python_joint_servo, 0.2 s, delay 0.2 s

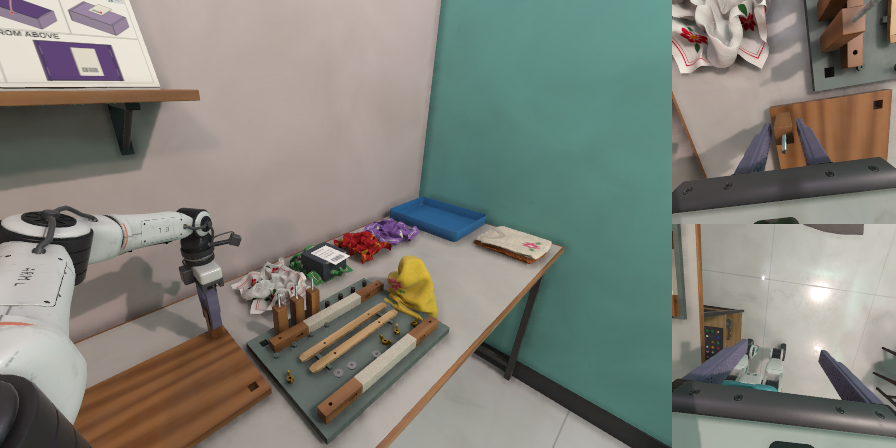R joints 135 32 -106 93 -52 98 -122, 416 -145 416, 0 0 -100, 0 -100 0, 128. L joints 97 87 -120 53 -75 72 -37, 305 735 79, 0 0 -100, -1 -100 0, 44. Torso joints 386. Base. Head 49 24. Camera 131 69 609, 60 69 -41, 75 -66 0
right.servo_j([2.356, 0.554, -1.843, 1.617, -0.910, 1.713, -2.124])
right.gripper.move(0.128)
left.servo_j([1.700, 1.520, -2.097, 0.928, -1.317, 1.259, -0.644])
left.gripper.move(0.044)
torso.move(0.386)
base.move(0.000, 0.000, 0.000)
head.move(0.849, 0.421)

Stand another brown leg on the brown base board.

left.servo_j([1.759, 1.551, -2.034, 0.958, -1.404, 1.347, -0.622])
